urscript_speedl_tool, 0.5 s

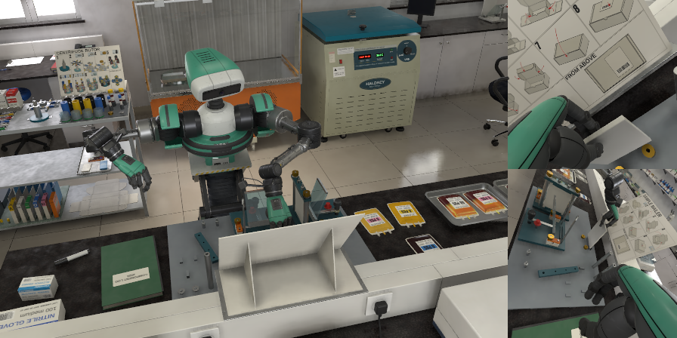R -448 873 1323, 0 100 0, 95 0 -32, 27, tips 15 26 124, 24 67 125, 7 67 125, -10 40 66, -21 39 59. L 30 999 1185, 0 100 3, -21 -3 98, 3, tips 15 -36 124, 24 -53 126, 6 -54 125, -9 -40 60, -21 -40 54. Base. Camera 1187, -2 52 85, 100 4 0

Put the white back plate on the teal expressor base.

speedl(in_tool([0.000, 0.000, 0.000, 0.00, 0.00, 0.00]), a=5) # right
rq_move(185) # right
set_thumb([0.000, 0.000, 0.000]) # right
set_index([0.000, 0.000, 0.000]) # right
set_middle([0.000, 0.000, 0.000]) # right
set_ring([0.000, 0.000, 0.000]) # right
set_little([0.000, 0.000, 0.000]) # right
speedl(in_tool([-0.001, 0.205, -0.008, -0.56, 0.00, -0.01]), a=5) # left
rq_move(255) # left
set_thumb([0.000, 0.000, 0.000]) # left
set_index([0.000, 0.000, 0.000]) # left
set_middle([0.000, 0.000, 0.000]) # left
set_ring([-0.001, -0.003, -0.004]) # left
set_little([-0.001, -0.001, -0.004]) # left
set_base([0.000, 0.000, 0.000])
